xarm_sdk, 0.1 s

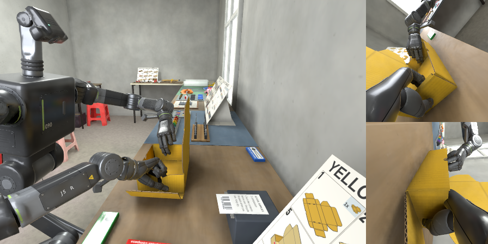R 528 -124 23, 73 5 -68, 4 99 12, 0, tips 12 41 123, 21 52 126, 6 53 124, -10 43 56, -22 42 51. L 503 111 40, 26 -21 -94, 4 98 -21, 7, tips 14 -36 123, 23 -57 124, 6 -58 123, -10 -43 56, -22 -42 51. Base. Camera 631 -732 421, -7 96 -28, 100 7 0
right.set_servo_cartesian([528.1, -123.6, 22.6, 170.2, 46.3, 170.5])
right.set_gripper_position(0)
right.move_thumb(12.0, 41.2, 123.4)
right.move_index(21.5, 51.9, 125.5)
right.move_middle(6.0, 53.4, 123.8)
right.move_ring(-10.1, 43.3, 55.8)
right.move_little(-21.8, 41.5, 51.0)
left.set_servo_cartesian([502.7, 111.2, 40.5, -167.4, 15.5, -178.8])
left.set_gripper_position(60)
left.move_thumb(13.8, -35.6, 123.2)
left.move_index(23.1, -57.0, 124.2)
left.move_middle(5.8, -57.6, 123.3)
left.move_ring(-10.3, -43.2, 55.5)
left.move_little(-21.8, -41.8, 50.5)
base.move(0.0, 0.0, 0.0)

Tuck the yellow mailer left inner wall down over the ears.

right.set_servo_cartesian([528.0, -124.5, 13.2, 170.6, 46.6, 170.8])
right.set_gripper_position(4)
right.move_thumb(20.6, 75.1, 105.0)
right.move_index(19.1, 33.0, 116.3)
right.move_middle(4.7, 37.4, 114.9)
right.move_ring(-10.4, 42.8, 55.8)
right.move_little(-21.2, 41.0, 51.5)
left.set_servo_cartesian([502.7, 109.2, 30.6, -167.5, 15.3, -179.0])
left.set_gripper_position(4)
left.move_thumb(14.3, -53.1, 116.8)
left.move_index(22.7, -53.6, 122.7)
left.move_middle(5.8, -52.1, 120.8)
left.move_ring(-9.9, -42.7, 55.8)
left.move_little(-21.1, -42.0, 51.3)
base.move(-0.1, -0.2, 0.0)
